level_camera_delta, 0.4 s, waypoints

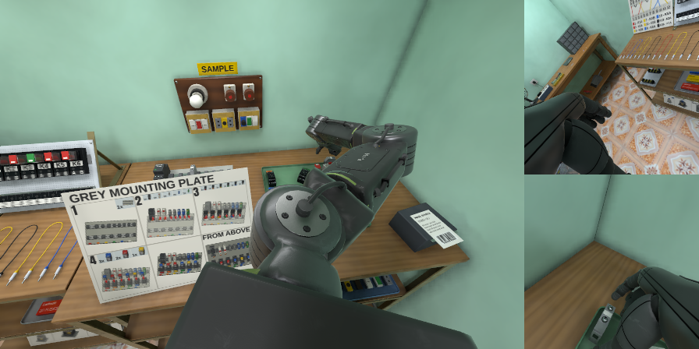R 272 513 692, -7 93 35, 99 1 17, 45, tips 13 0 104, 13 78 105, 6 36 62, -9 34 55, -19 34 49. L -507 243 -214, 0 100 0, 97 0 -26, 81, tips 13 10 103, 18 -89 104, 3 -90 105, -11 -90 102, -24 -88 86. Base. Head -75 43. Camera 1406, 0 68 73, 100 0 0

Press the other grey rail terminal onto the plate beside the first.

R529515504500508500501t500499500i500501500m500500500r500500500l500500499 L500500500 B500500500
